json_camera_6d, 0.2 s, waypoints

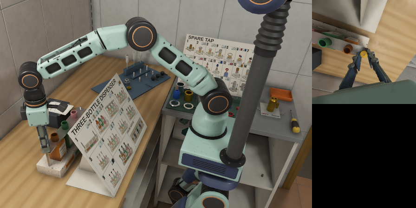R -394 143 1013, -7 82 57, 31 56 -76, 23. Base. Camera 1722, 7 -82 -57
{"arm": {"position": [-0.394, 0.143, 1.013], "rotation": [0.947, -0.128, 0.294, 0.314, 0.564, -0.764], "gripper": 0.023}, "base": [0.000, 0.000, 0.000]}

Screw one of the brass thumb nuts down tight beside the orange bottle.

{"arm": {"position": [-0.394, 0.145, 1.015], "rotation": [0.982, 0.156, -0.109, -0.179, 0.557, -0.811], "gripper": 0.014}, "base": [0.000, 0.000, 0.000]}
